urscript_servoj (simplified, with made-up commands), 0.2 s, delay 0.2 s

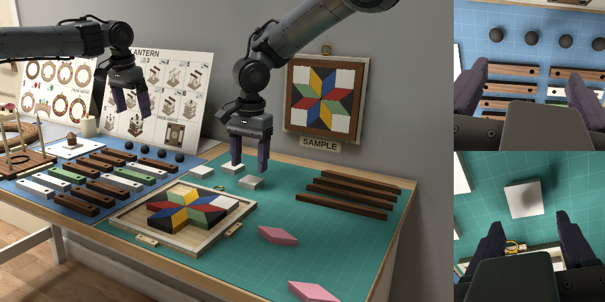R joints 39 43 -87 100 -60 -40 138, 303 -197 867, 0 0 -100, -6 -100 0, 62. L joints -22 7 -12 118 -4 -86 12, 326 186 940, 16 -1 -99, -11 -99 0, 94. Torso joints 788. Base. Camera -453 -603 1219, 80 49 -35, 52 -85 -1
right: servoj([0.6892, 0.7487, -1.5187, 1.7460, -1.0419, -0.6967, 2.4104])
right: rq_move(87)
left: servoj([-0.3854, 0.1182, -0.2078, 2.0555, -0.0732, -1.4947, 0.2008])
left: rq_move(0)
set_torso([0.788])
set_base([0.000, 0.000, 0.0000])

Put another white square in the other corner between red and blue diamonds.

right: servoj([0.7005, 0.7229, -1.5055, 1.6947, -1.0445, -0.6773, 2.3942])
left: servoj([-0.3855, 0.1163, -0.2063, 2.0552, -0.0739, -1.4951, 0.1992])
